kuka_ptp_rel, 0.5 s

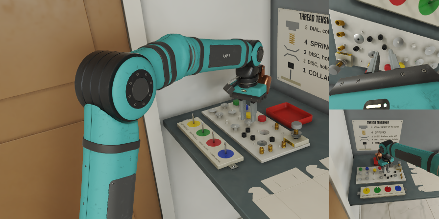R joints -33 15 91 0 74 4, 683 404 67, 0 -1 -100, -49 87 0, 26. Camera 163 -444 600, 24 87 -43, 94 -32 -14

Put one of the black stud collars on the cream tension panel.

PTP_REL {A1 -0.10, A2 0.25, A3 0.81, A4 0.02, A5 -1.01, A6 -0.22}
